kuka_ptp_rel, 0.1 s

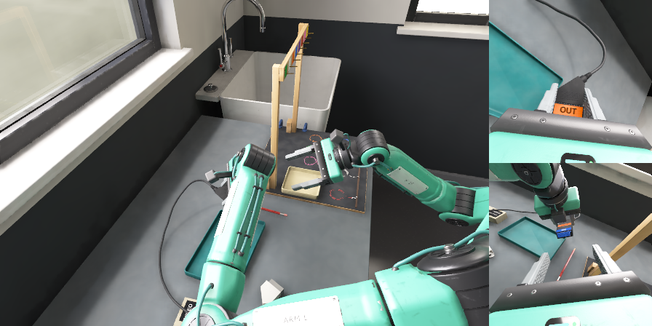R joints 44 -9 -52 100 -150 64 -20, 542 277 962, 39 82 -42, 89 -22 40, 80. L joints 38 62 -31 114 43 -93 -69, 601 457 892, 48 27 -84, 87 -25 42, 46. Torso joints 546. Camera -38 613 1549, 73 -25 -64, -35 -94 -4

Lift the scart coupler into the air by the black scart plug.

R: PTP_REL {A1 2.53, A2 -0.73, A3 -3.28, A4 -2.63, A5 -1.32, A6 -1.89, A7 3.19}
L: PTP_REL {A1 -0.34, A2 0.25, A3 0.37, A4 0.61, A5 0.30, A6 0.28, A7 0.63}
L: GRIP(35.9)
SET_torso({t1 -1.0})
